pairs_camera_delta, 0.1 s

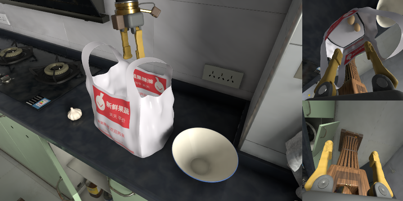R -324 192 241, 0 78 63, -50 54 -67, 100. L -53 -135 592, 9 87 49, 59 35 -73, 62. Camera 560, 0 -78 -63

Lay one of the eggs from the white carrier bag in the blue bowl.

R: position x=+0 y=+22 z=+17 rotation rx=+0.0 ry=+0.1 rz=-0.1 | L: position x=+0 y=+22 z=+18
